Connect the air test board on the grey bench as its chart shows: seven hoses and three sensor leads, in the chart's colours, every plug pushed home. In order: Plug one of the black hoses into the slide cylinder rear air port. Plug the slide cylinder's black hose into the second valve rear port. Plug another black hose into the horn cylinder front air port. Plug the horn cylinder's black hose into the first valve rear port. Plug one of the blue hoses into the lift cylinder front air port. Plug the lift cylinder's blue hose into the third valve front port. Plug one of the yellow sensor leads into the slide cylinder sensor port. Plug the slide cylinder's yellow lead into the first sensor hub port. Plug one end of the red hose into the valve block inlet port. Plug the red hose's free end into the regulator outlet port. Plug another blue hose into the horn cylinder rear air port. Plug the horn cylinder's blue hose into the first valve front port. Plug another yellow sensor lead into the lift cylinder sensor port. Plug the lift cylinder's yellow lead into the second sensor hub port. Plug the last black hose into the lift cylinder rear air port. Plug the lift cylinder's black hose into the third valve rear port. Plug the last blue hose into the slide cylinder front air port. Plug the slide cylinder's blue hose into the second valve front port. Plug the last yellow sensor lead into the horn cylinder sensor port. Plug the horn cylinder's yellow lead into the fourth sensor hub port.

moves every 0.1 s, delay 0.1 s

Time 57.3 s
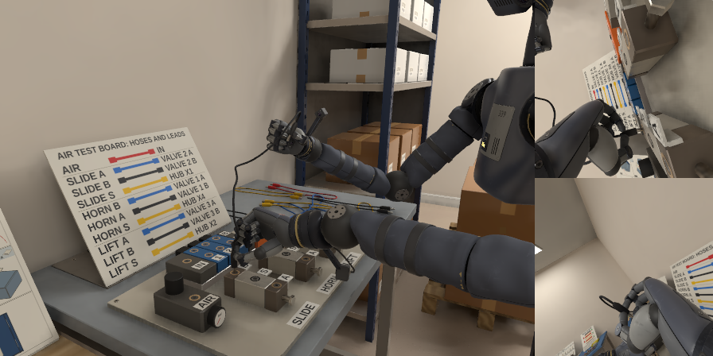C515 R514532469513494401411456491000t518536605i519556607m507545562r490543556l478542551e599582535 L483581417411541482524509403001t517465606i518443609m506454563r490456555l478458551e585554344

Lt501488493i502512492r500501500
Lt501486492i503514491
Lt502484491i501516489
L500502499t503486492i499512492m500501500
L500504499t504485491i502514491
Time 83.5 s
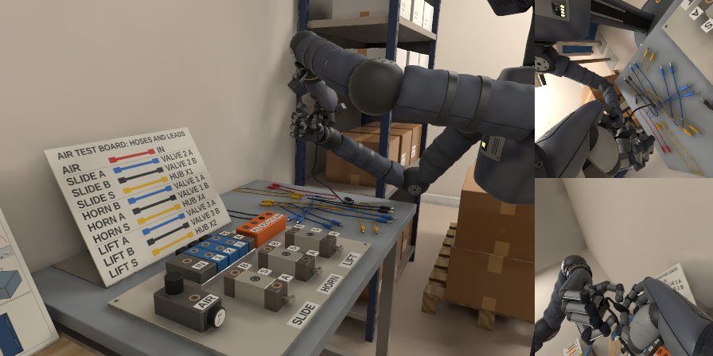C515 R528532517498494400410456505000t516537605i519556608m507545562r490543556l478542551e621584559 L531530522471565570411455505013t517473606i517433608m506457574r490459566l478461559e547505421

hold
Lm500499500
hold
hold
hold
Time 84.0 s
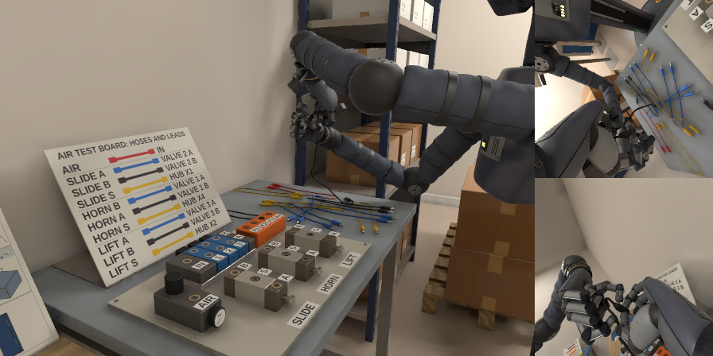C515 R528532517498494400410456505000t516537605i519556608m507545562r490543556l478542551e621584559 L531530522471565570411455505013t517473606i517433608m506456574r490459566l478461559e547505421

hold
Ri504480487
Lm500500501
hold
Li500500499
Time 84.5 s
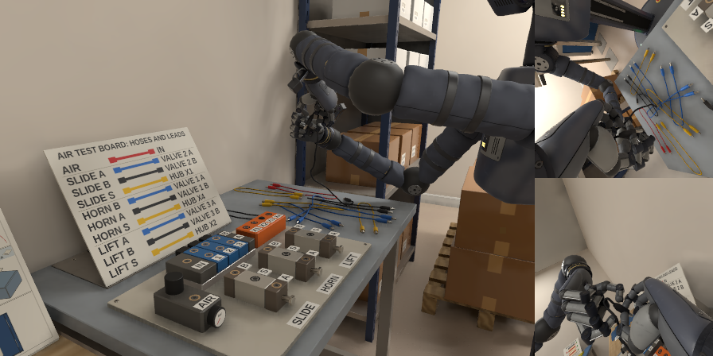C515 R528532517498494400410456505000t516537605i519556608m507545562r490543556l478542551e621584559 L531530522471565570411455505013t517473606i517433608m506456574r490459566l478461559e547505421

hold
Lm501500500
hold
hold
Lm500501500
Li500500501
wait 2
Li500500501m499500500
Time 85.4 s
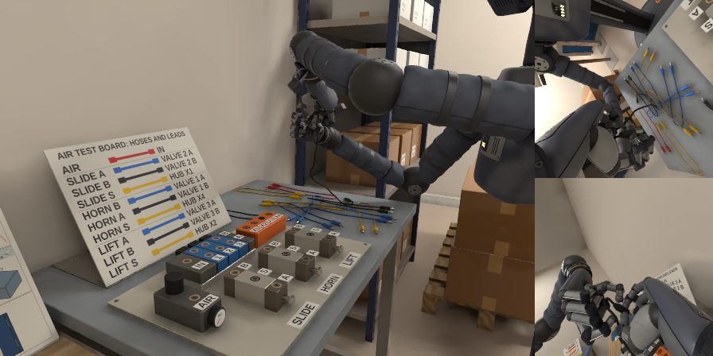C515 R528532517498494400410456505000t516537605i519556608m507545562r490543556l478542551e621584559 L531530522471565570411455505013t517473606i517433607m507457575r490459566l478461559e547505421

hold
hold
Li499500500m500500499
hold
Lm500499499
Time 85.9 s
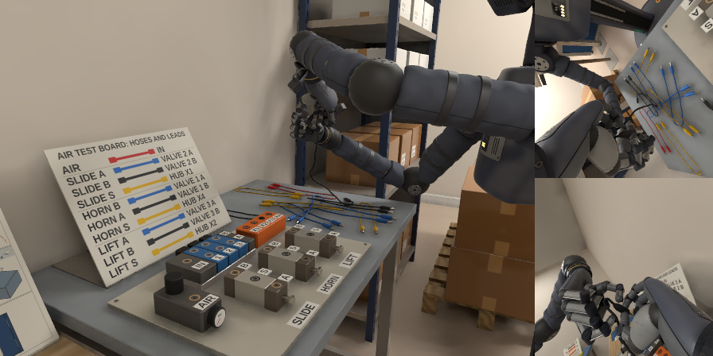C515 R528532517498494400410456505000t516537605i519556608m507545562r490543556l478542551e621584559 L531530522471565570411455505013t517473606i517434608m506457574r490459566l478461559e547505421

hold
hold
hold
Lm500500501
hold
hold
Lm501500500
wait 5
Lm499501500
hold
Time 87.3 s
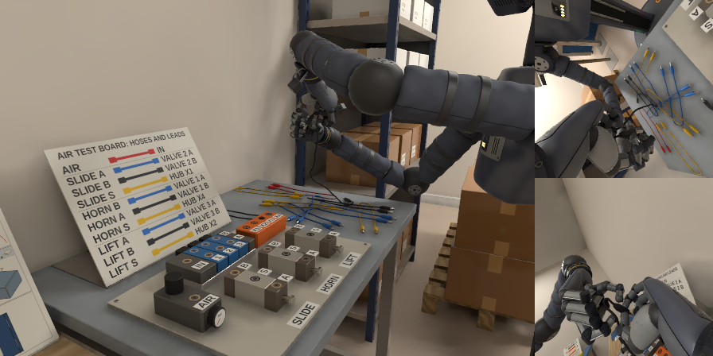C515 R528532517498494400410456505000t516537605i519557608m507545562r490543556l478542551e621584559 L531530522471565570411455505013t517473606i517434608m506457574r490459566l478461559e547505421

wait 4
Li500499500
hold
Lm500499500
hold
Li499500500
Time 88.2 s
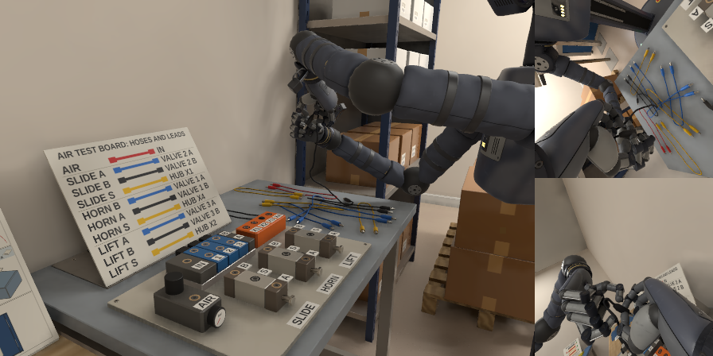C515 R528532517498494400410456505000t516537605i519557608m507545562r490543556l478542551e621584559 L531530522471565570411455505013t517473606i517433608m506456574r490459566l478461559e547505421

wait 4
Lm501500501
hold
hold
Li500501500
hold
Ri504479485 Lm499500500
hold
hold
Lm500501500
hold
hold
Lm500500499
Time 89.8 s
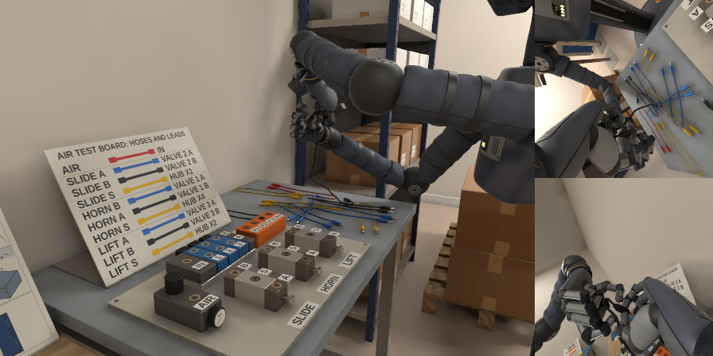C515 R528532517497494400410456505000t516537604i519556608m507545562r490543556l478542551e621584559 L531530522471565570411455505012t517473606i517434608m506457575r490459566l478461559e547505421

Li499500501
hold
Li499499501
hold
hold
hold
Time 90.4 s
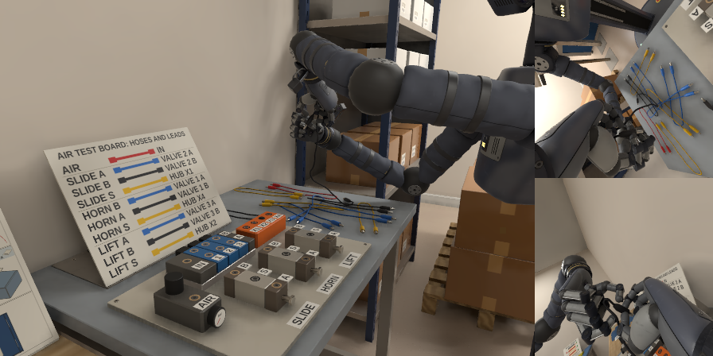C515 R528532517498494400410456505000t515537604i519556608m507545562r490543556l478542551e621584559 L531530522471565570411455505013t517473606i517434608m506457574r490459566l478461559e547505421

Lm500499500
hold
Li500499499
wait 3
Lm500501501
Li500501500
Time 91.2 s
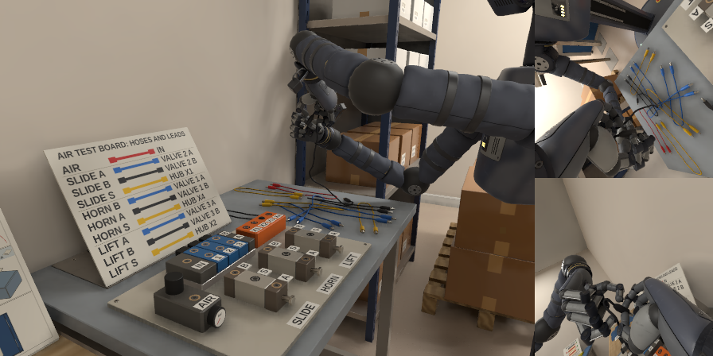C515 R528532517497494400410456505000t515537604i519556608m507545562r490543556l478542551e621584559 L531530522471565570411455505013t517473606i517433607m506456574r490459566l478461559e547505421

hold
hold
Li500500501
hold
hold
Li499500500
Lm499499500
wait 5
Li500501500m501500500
hold
hold
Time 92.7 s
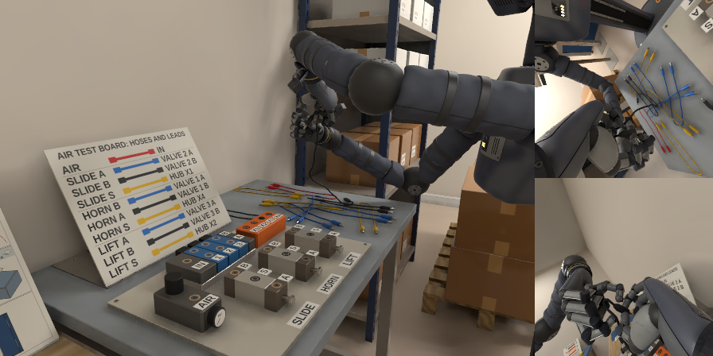C515 R528532517497494400410456505000t515537604i519556608m507545562r490543556l478542551e621584559 L531530522471565570411455505013t517473606i517433608m506456574r490459566l478461559e547505421

hold
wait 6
Li500499500
hold
Li499499500
hold
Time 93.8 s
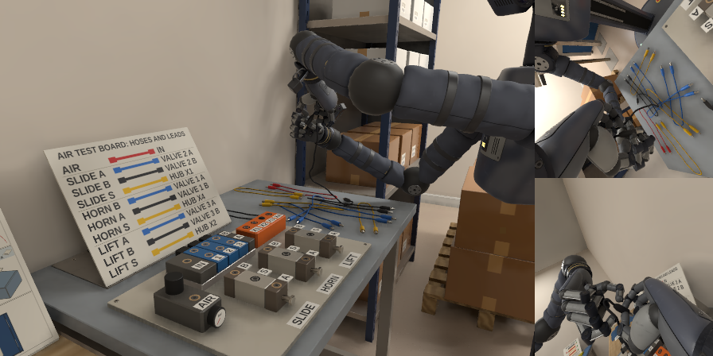C515 R528532517497494400410456505000t515537604i519556608m507545562r490543556l478542551e621584559 L531530522471565570411455505013t517473606i517433608m506456574r490459566l478461559e547505421

Lm499500500
hold
hold
Lm500501500
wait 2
Li500501500
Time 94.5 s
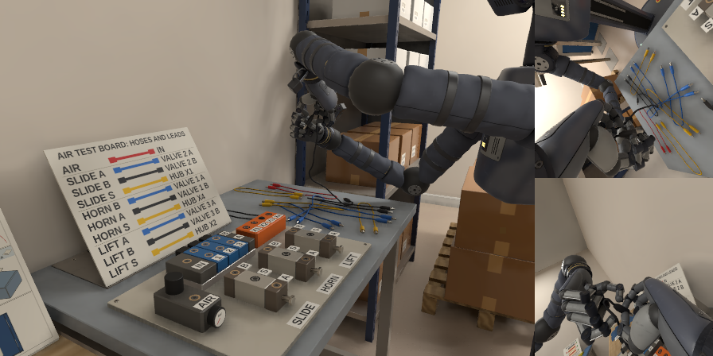C515 R528532517497494400410456505000t515537604i519556608m507545562r490543556l478542551e621584559 L531530522471565570411455505013t517473606i517433608m506457574r490459566l478461559e547505421

hold
Lm500499500
hold
Lm501499500
hold
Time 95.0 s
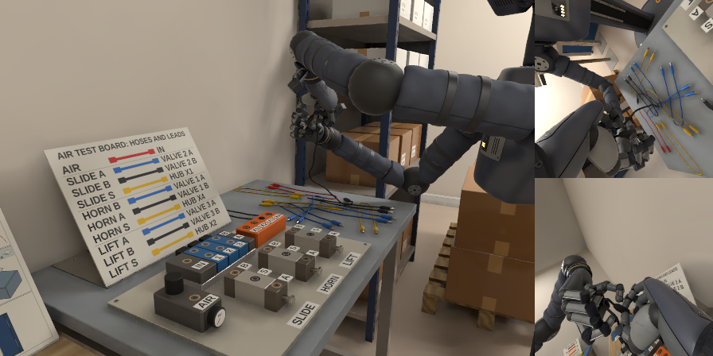C515 R528532517498494400410456505000t515537604i519557608m507545562r490543556l478542551e621584559 L531530522471565570411455505013t517473606i517434608m506457574r490459566l478461559e547505421

hold
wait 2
Li499499500
Lm499500501
hold
hold
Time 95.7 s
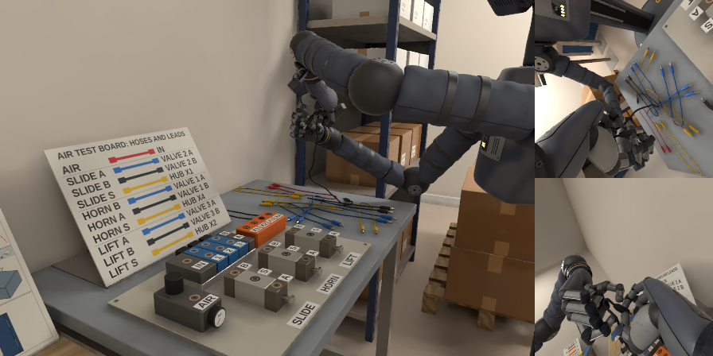C515 R528532517497494400410456505000t515537604i519557609m507545562r490543556l478542551e621584559 L531530522471565570411455505013t517473606i517433608m506456574r490459566l478461559e547505421

hold
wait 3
Lm500500499
hold
hold
Li500501501
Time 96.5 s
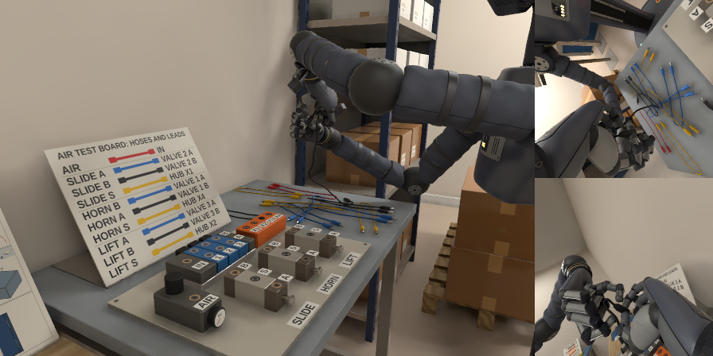C515 R528532517497494400410456505000t515537604i519557609m507545562r490543556l478542551e621584559 L531530522471565570411455505013t517473606i517433608m506456574r490459566l478461559e547505421

hold
hold
Lm501500501
hold
hold
hold
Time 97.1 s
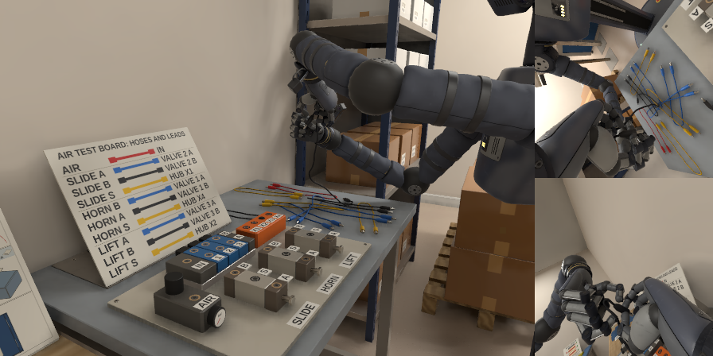C515 R528532517497494400410456505000t515537604i519557609m507545562r490543556l478542551e621584559 L531530522471565570411455505013t517473606i517434608m507456574r490459566l478461559e547505421

hold
Li500499499m499500500
Li499499499
hold
hold
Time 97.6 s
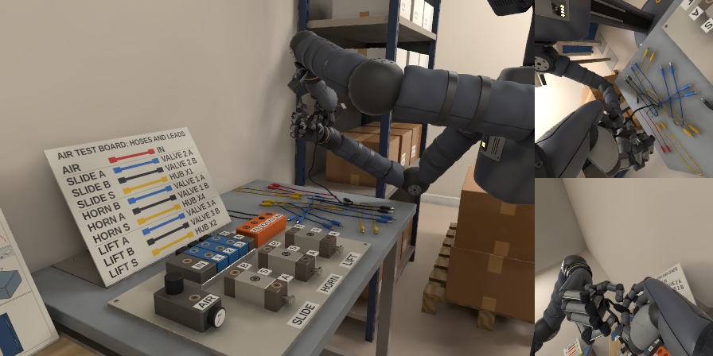C515 R528532517497494400410456505000t515537604i519557609m507545562r490543556l478542551e621584559 L531530522471565570411455505013t517473606i517433608m506456575r490459566l478461559e547505421

hold
hold
hold
Lm500500499
L500500501
L500500502
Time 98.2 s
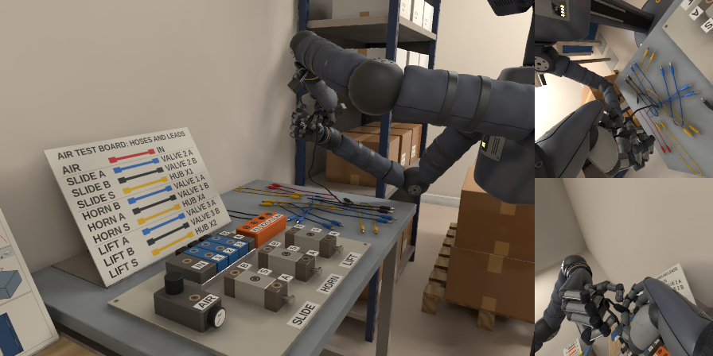C515 R528532517497494400410456505000t515537604i519557609m507545562r490543556l478542551e621584559 L531530522471565570411455505013t517473606i517433607m506456574r490459566l478461559e547505421

L500500502
hold
Li500500501
Lt500495501i500504501m500500501
Lt500495500
Lt500496500i501505500
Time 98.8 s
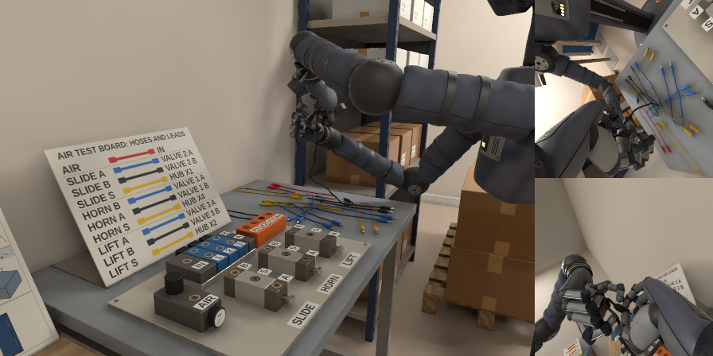C515 R528532517498494400410456505000t515538604i519557609m507545562r490543556l478542551e621584559 L531530523471565570411455505010t517471607i517435608m506457574r490459566l478461559e547505421

Lt500498500i501506500
L500499501
Lt500499500i500506500
Lt500498500i500506499
L500500500t500497500i501506499
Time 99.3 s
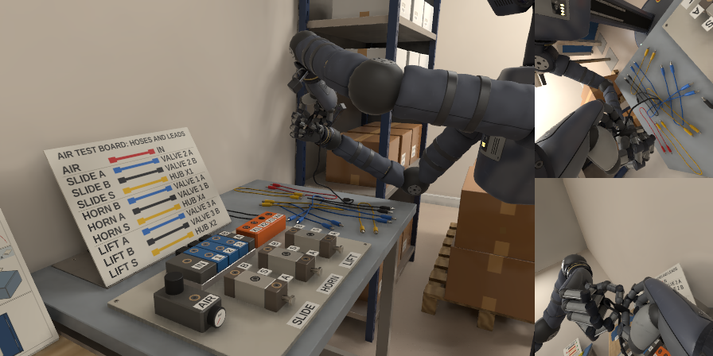C515 R528532517498494400410456505000t515538604i519557609m507545562r490543556l478542551e621584559 L531530523471565570411455505004t518467607i518441609m506457575r490459566l478461559e547505422

Lt500501500i500502499
Lt501492495i502510494m500500498r500500498l501500499
Lt502484490i504517489m500500497r500500497l501500497
Lt503479487i505520485m500500497
Rt505518490i504480485m500500501 Li504519487m500500497r500500497l501500497
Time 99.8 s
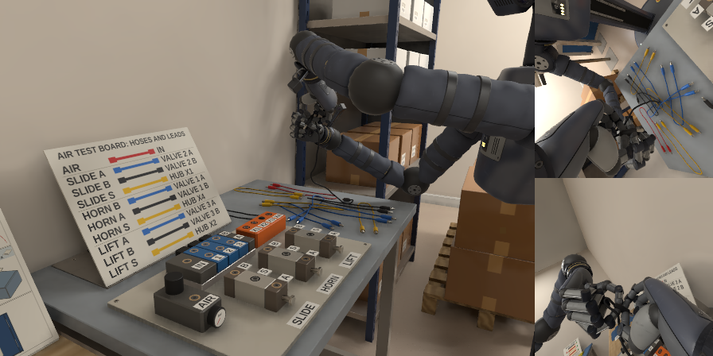C515 R528532517498494400410456505000t515537604i519557609m507545562r490543556l478542551e621584559 L531530523471565570411455505000t518466606i519444608m506457572r490459564l479461558e547505422

Rt503511495i502488491m500499504r500498502l500499501 Lm500500497r500500497l501499498
Rt502499501i500500497m500498507r500498506l500499503 Lt502479487i504520487m500500497l501499498
Rt502492502i499508499m500499507r501497507l500499506 Li504520486m500500497r499500497l500500498
Rt501491502i497508499m500500506r500499508l501499505
Rt501491503i498508500m500500506l501499502 Lt502479486i504521485m500500497r500500497l500500498
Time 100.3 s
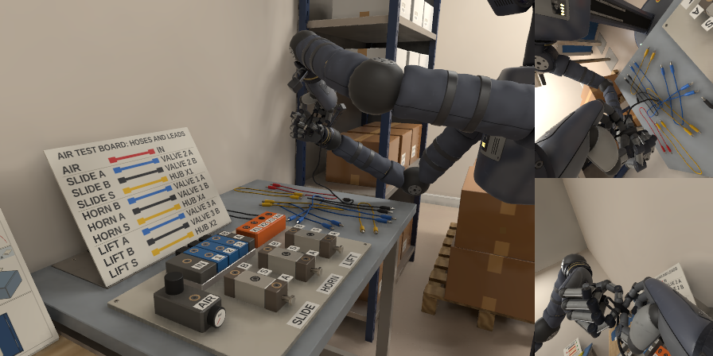C515 R528532517498493400410456505004t517533605i519561607m507543570r490540562l478540555e621584559 L531530523471565570411455505000t518465607i519444608m506456568r490460560l479460554e547505422

Rt501494501i499503500r500500502l500500502
Rt501496501r500500501l500500502 Lm500500497r500499498l500499498
R501501503t501495500i500501500
R502501513t500495500
R504502522t500496500l501500501 Lt503478486m500499498r500499499l500499499
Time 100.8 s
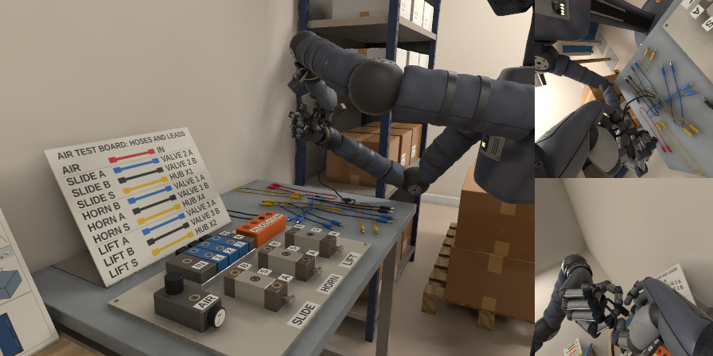C515 R528532518498494400410456505015t518525607i517567608m507543575r490540566l478540559e621584559 L531530523471565570411455505000t518465607i519445608m506456564r490459557l479460552e547505422

R507505523t499500500
R508505519t500503500l501499501e510499508
R505503510t500504500 Lr499499499l500499500
hold
hold
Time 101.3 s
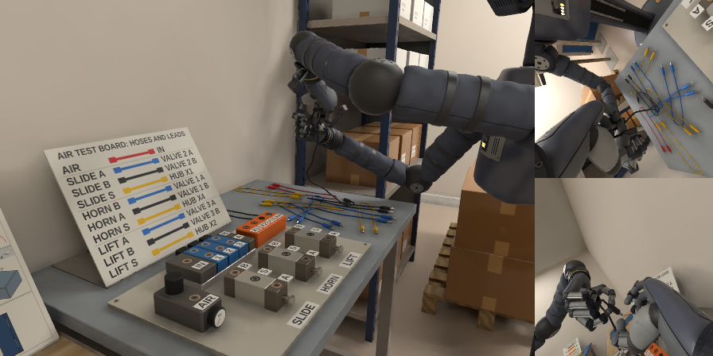C515 R531534527497494400410456505015t518525607i517567608m507543575r490540566l479539560e625583562 L531530523471565570411455505000t518465607i519445609m506455562r490458556l478458551e547505422

hold
hold
R503502515
R507505529501500500500
R512511529507500500500
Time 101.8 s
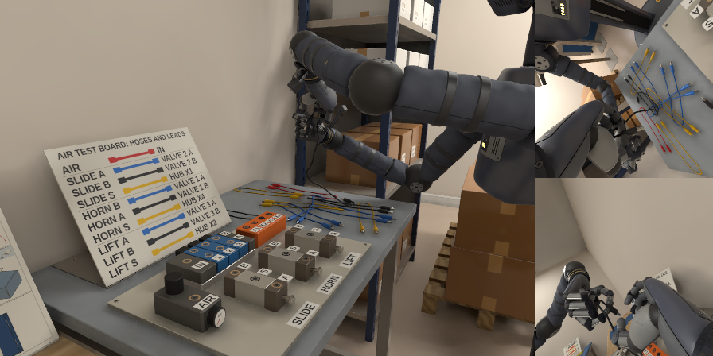C515 R532535532497494400410456505014t518526607i517567608m507543575r490540566l479539560e625583563 L531530523471565570411455505000t518465607i519445609m506455562r489458556l478458551e547505422

R515515522513500500500
R515516516517500500500
R513516510518500500500
R512515508518499500500
R512516509519499500500
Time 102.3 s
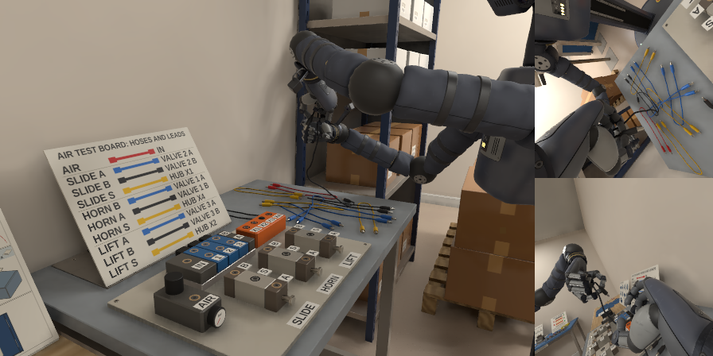C515 R540544542497521402410457494014t518526607i517567608m507543575r490540566l479539560e632578572 L531530523471565570411455505000t518465607i519445609m506455562r489458556l478458551e547505422

R512516509519500500500
R512516508518500500500
R512515508518499500500
R512516508518499500500e514484515
R512516507518500500500
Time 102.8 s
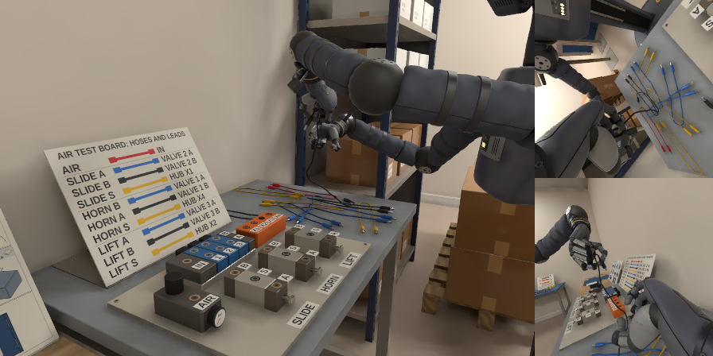C515 R546554547498553415410462478014t518526607i517567608m507543575r490540566l479539560e639571580 L531530523471565570411455505000t518465607i519445609m506455562r489458556l478458551e547505422

R512516507518500500500
R512516507519499500500
R512516507519499500500
R512516507518500500500
R512517507518500499500
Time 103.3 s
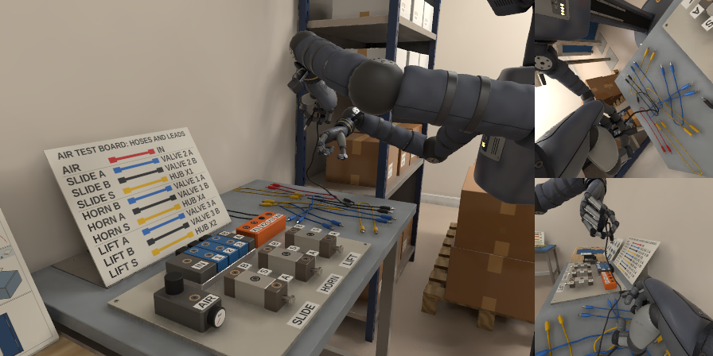C515 R553565552499579439410472466014t518526607i517567608m507543575r490540566l479539560e647563586 L531530523471565570411455505000t518465607i519445609m506455562r489458556l478458551e547505422

R512517507518500499500
R512517507518499500500
R512517507518499500500
R512517506518500500500
R512517506519500500500
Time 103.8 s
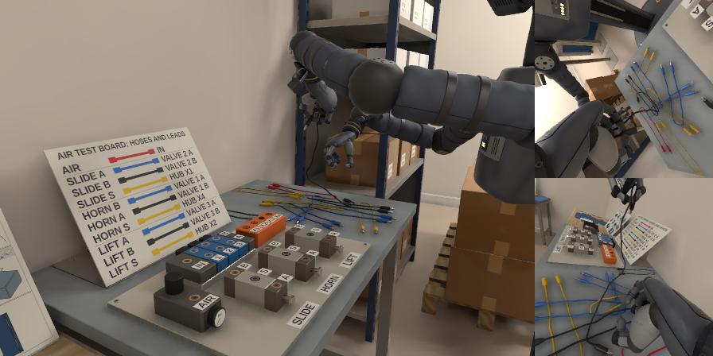C515 R560575557500595470410487458014t518526607i517567608m507543575r490540566l479539560e655556590 L531530523471565570411455505000t518465607i519445609m506455562r489458556l478458551e547505422

R512519506518499500500
R511525505516499500500
R509530504513500500500
R505532503508500500500
R501529501
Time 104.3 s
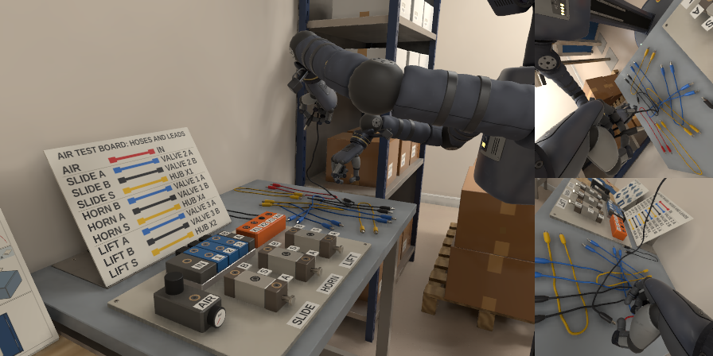C515 R565589561500600499410499456014t518526607i517567608m507543575r490540566l479539560e662553591 L531530523471565570411455505000t518465607i519445609m506455562r489458556l478458551e547505422

R500517500
hold
R500500500
hold
R500501500
R500508500500501500500
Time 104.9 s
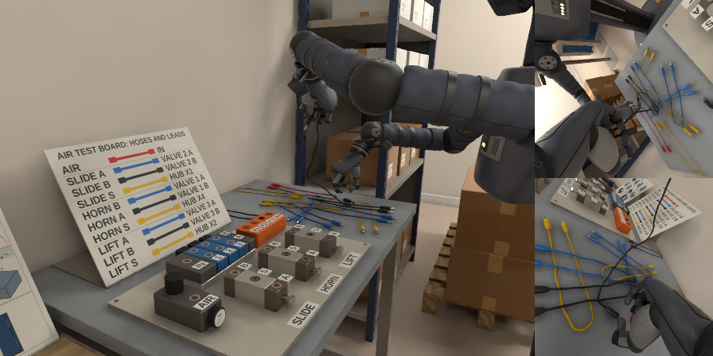C515 R565595561500600500410500455014t518526607i517567608m507543575r490540566l479539560e663555589 L531530523471565570411455505000t518465607i519445609m506455562r489458556l478458551e547505422

R500515499
R500518499500502500500
R500518500
R500511500
hold
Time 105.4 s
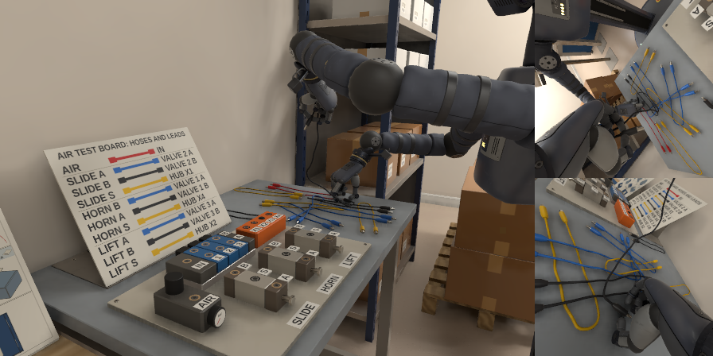C515 R565604561500600500409500458014t518526607i517567608m507543575r490540566l479539560e664559587 L531530523471565570411455505000t518465607i519445609m506455562r489458556l478458551e547505422

hold
Rt500503500i500496501
hold
Rt500503500i501495500
Rt500503500i501495500
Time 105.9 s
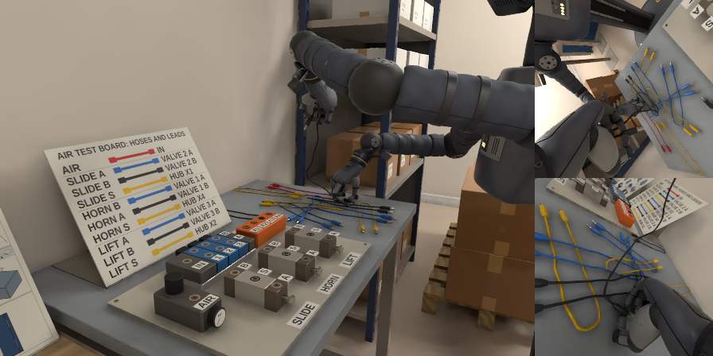C515 R565604561500600500409500458010t518529607i518564608m507543575r490540566l479539560e664559587 L531530523471565570411455505000t518465607i519445609m506455562r489458556l478458551e547505422

Rt500503500i501495500
Rt500503500i500495500
Rt500503500i500495500
Rt500503500i500495500
Rt500499499i500499500
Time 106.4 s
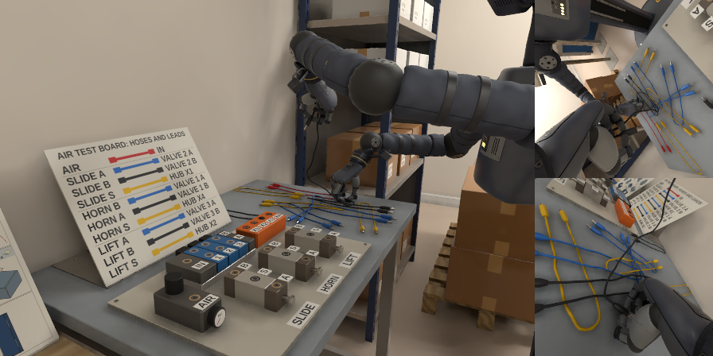C515 R565604561500600500409500458003t518533607i518557608m507543575r490540566l479539560e664559587 L531530523471565570411455505000t518465607i519445609m506455562r489458556l478458551e547505422

Rt501507496i502493496m500500498r500501499l500500499
Rt502515491i503487491m500500497r500500497l500500497
Rt503520488i504482487m500500497l501500497
R500497500i503483488m500500497r500500497 L500500498
R500485500497500500500t502519489i504482488m500500497r500500497l501501497 L496503489501495500500
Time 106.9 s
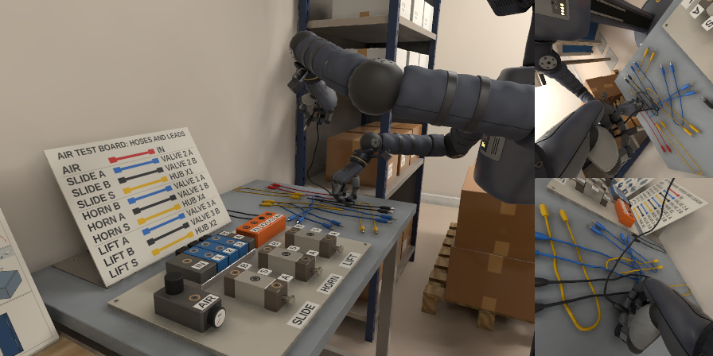C515 R565604561500600500409500457000t518535605i519556607m507543572r490540563l479539557e664559587 L531530523471565570411455505000t518465607i519445609m506455562r489458556l478458551e547505422

R500471500494500499500m500500497 L492506478503490499500
R497462496491499499500t502518490i504481488m500500497r500500497 L488508469505486498500
R493459490488499499500m500500497r500500497l500500498 L486509465505483498500e498508452
R488463480485499499500 L485510464505483498500e501507452
R484469472483499499500m500500497r500501497l500500498 L486509464506483498500e504507453
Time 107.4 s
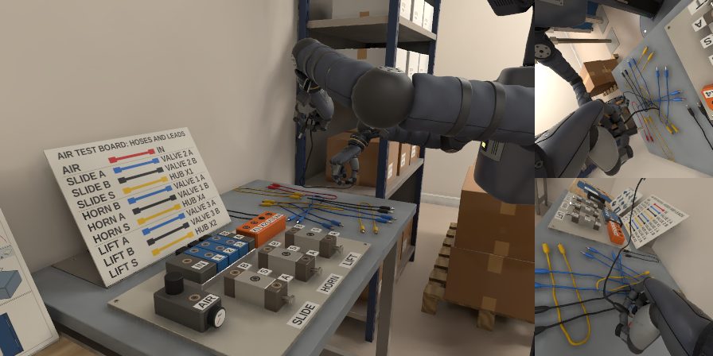C515 R563586558501599484410494457000t518536605i519556607m507544567r490540559l479540554e661555590 L524534508456561566412457480000t518465607i519445609m506455562r489458556l478458551e545509405

R481473467482499499500 L486510465506483498500
R479475463482499499500 L485510465505483499500
R478477462482499499500m500501498r499501499l500501499 L485510465505483499500
R478477463481499499500 L486510465506483498500
R479477463481499499500 L486510465506483498500e514505464
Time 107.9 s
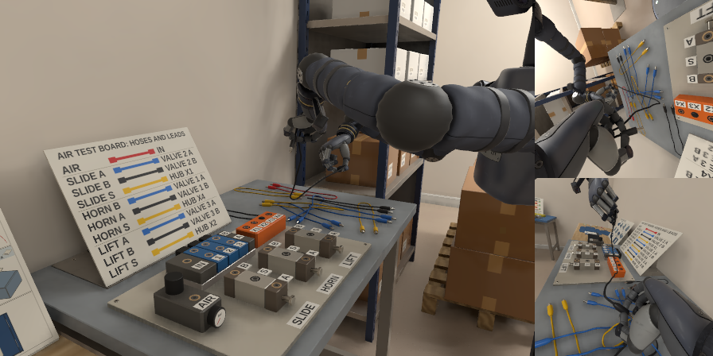C515 R552571537504587452411481459000t518536605i519556607m507544564r490541557l479540552e645562587 L515539489437556554423464448000t518465607i519445609m506455562r489458556l478458551e549513381

R479478462482499499500m500501499r500502499l500501499 L485509465505483498500e515502467
R479478462482499499500 L485509465505483498500e516502469
R479477462482499499500 L485510465505482498500e516504472
R478478463482499499500 L485509465506482499500e517505473
R478478462482499499500 L485509466506483499500
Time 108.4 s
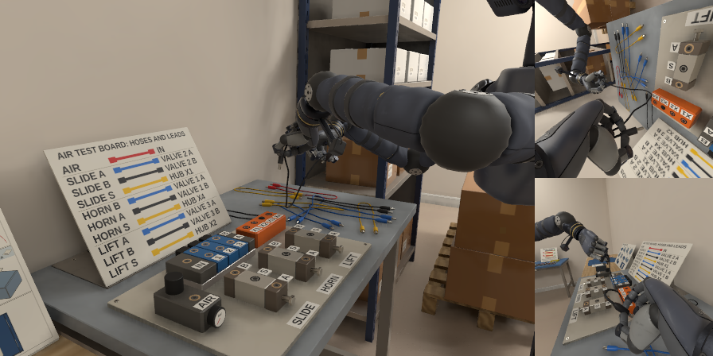C515 R540558515508565425411470465000t518536605i519556607m507545562r490543556l478542551e628571577 L506544468424554536444474422000t518465607i519445609m506455562r489458556l478458551e557516363

R479478462482499500500 L485509466505483498500
R479478462481499499500 L485510466505483498500
R479479462481499499500 L485510466505483499500
R479479461482500499500 L485509465505483499500
R479478461482500499500 L485508465506482498500
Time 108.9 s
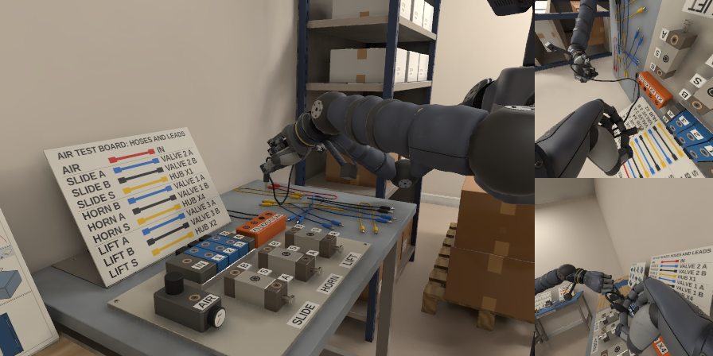C515 R528545493511535407411461475000t518536605i519556607m507545562r490543556l478542551e612578561 L497550449417553516472484405000t518465607i519445609m506455562r489458556l478458551e566519351

R479478461482499499500 L484509466506482498500
R479479461482499499500 L484509466505483499500
R480479462482499499500e481500468 L484509466505483499500
R483482466485500499500e484494481 L484511466505482499500
R486487474489500499500e488494488 L485514468505483499500
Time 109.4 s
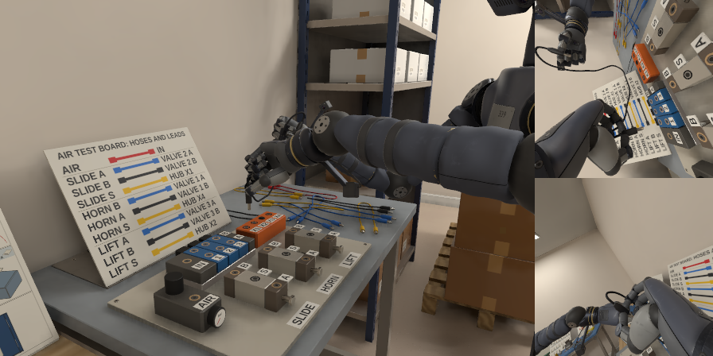C515 R516531471514502401411457487000t518536605i519556607m507545562r490543556l478542551e600581540 L488555428417556493505495400000t518465607i519445609m506455562r489458556l478458551e573523344

R493493487493500500500e493496493 L488522474504487499500
R498497497i505481486e499499499 L490530481503490499500
Re501500501 L494534489502494499500
L498534496
L500531499500499500500
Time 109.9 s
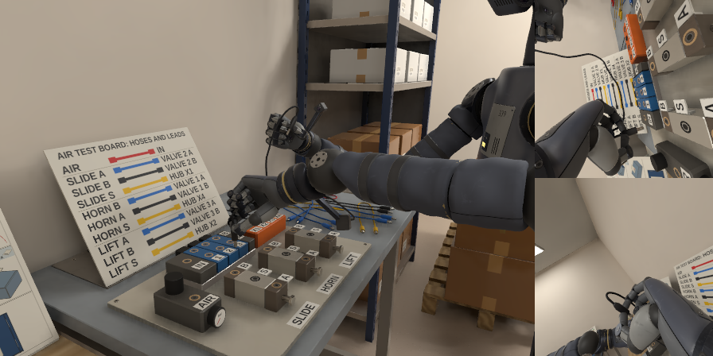C515 R514528466514493401411456490000t518536605i519556607m507545562r490543556l478542551e596579537 L483570417421558481524501403000t518465607i519445609m506455562r489458556l478458551e576530342

L501526500
L501515500
L501505501
hold
hold
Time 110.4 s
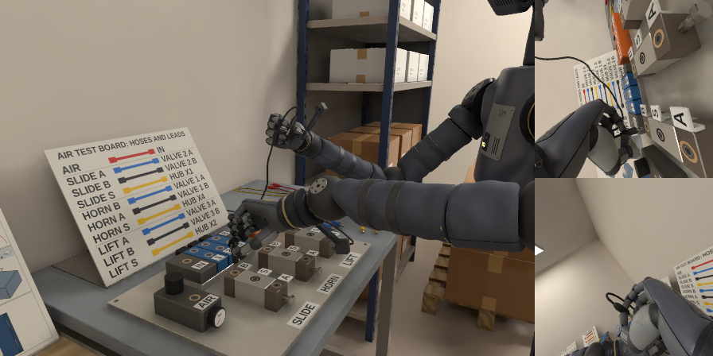C515 R514528466514494401411456490000t518536605i519556607m507545562r490543556l478542551e596579537 L483579417421558481525501403000t518465607i519445609m506455562r489458556l478458551e576535343

L500500500500500502500
L500501500499500503500
L500502500499500504500
R500500500 L500502500500500504500
L501502500500500503500
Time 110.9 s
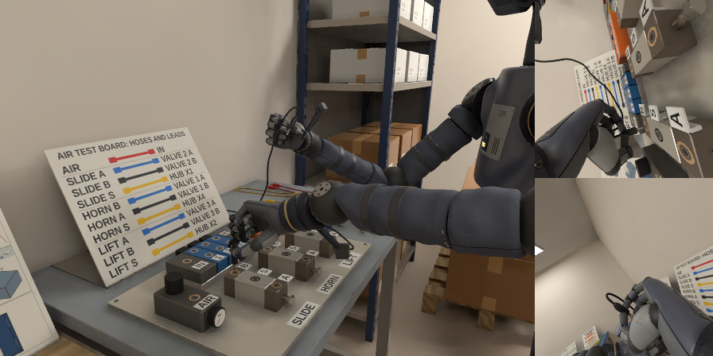C515 R514528466514494401411456490000t518536605i519556607m507545562r490543556l478542551e596579537 L483580417418554480525502403000t518465607i519445609m506455562r489458556l478458551e577537343

L501503500500500503500
L500505500
L500507500
hold
hold
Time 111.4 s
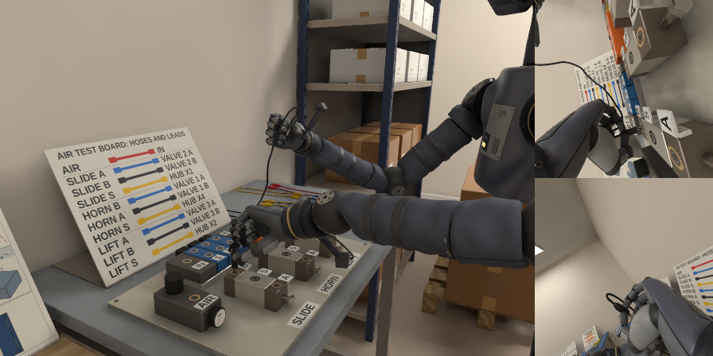C515 R514528466514494401411456490000t518536605i519556607m507545562r490543556l478542551e596579537 L483582417417551480524503403000t518465607i519444609m506455562r489458556l478458551e578540343

L500502499
hold
hold
L500505499
L500508499
